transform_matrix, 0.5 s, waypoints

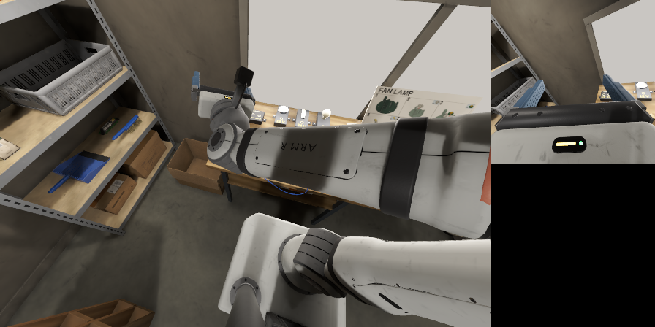R 342 345 467, 88 46 -7, 42 -85 -30, 110. Base. Camera -11 171 707, 51 16 -85, 30 -95 0
matrix: 0.204 0.420 0.884 0.342 -0.238 -0.855 0.461 0.345 0.950 -0.304 -0.074 0.467; gripper: 0.110
base: 0.000 0.000 0.000

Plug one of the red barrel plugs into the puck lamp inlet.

matrix: 0.203 -0.050 0.978 0.451 -0.511 -0.857 0.062 0.270 0.835 -0.512 -0.199 0.441; gripper: 0.048
